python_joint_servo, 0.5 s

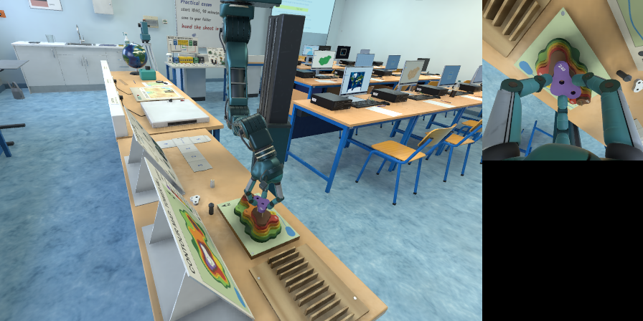R joints -91 23 88 23 -78 145, 31 479 931, 1 0 -100, 62 -79 0, 37, tips 0 -28 151, 23 13 151, -22 13 151. Torso joints 766. Base. Camera 224 1054 1407, -17 -86 -49, -99 15 7
arm.servo_j([-1.588, 0.405, 1.536, 0.401, -1.370, 2.528])
arm.gripper.move(0.037)
arm.move_thumb(0.000, -0.028, 0.151)
arm.move_index(0.023, 0.013, 0.151)
arm.move_middle(-0.022, 0.013, 0.151)
torso.move(0.766)
base.move(0.000, 0.000, 0.000)

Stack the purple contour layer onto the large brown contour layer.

arm.servo_j([-1.594, 0.414, 1.519, 0.399, -1.346, 2.543])
arm.gripper.move(0.022)
arm.move_thumb(0.000, -0.025, 0.150)
arm.move_index(0.016, 0.011, 0.148)
arm.move_middle(-0.016, 0.012, 0.149)
